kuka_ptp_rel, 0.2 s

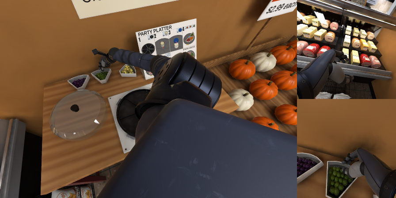R joints 26 48 -24 56 55 -34 47, 624 -526 894, 34 40 -85, 68 -73 -7, 13, tips 15 37 125, 26 60 126, 6 70 126, -10 40 66, -22 39 59. L joints -14 63 -9 127 -1 -61 136, 496 373 1046, 70 -33 -64, -42 -91 0, 52, tips 15 -13 124, 24 -80 125, 6 -80 125, -10 -40 66, -22 -39 60. Torso joints 834. Base. Head -68 58. Camera 74 -61 1530, 20 -49 -85, -92 -38 0

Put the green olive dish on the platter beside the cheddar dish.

R: PTP_REL {A1 -0.38, A2 0.06, A3 0.10, A4 0.56, A5 -0.45, A6 -0.01, A7 0.61}
R: GRIP(0.0)
R: SET_thumb({thumb_x 0.1, thumb_y 3.5, thumb_z 0.1})
R: SET_index({index_x 0.0, index_y -5.2, index_z -0.1})
L: PTP_REL {A1 -0.11, A2 0.05, A3 0.08, A4 -0.03, A5 0.00, A6 0.09, A7 0.06}
L: GRIP(52.1)
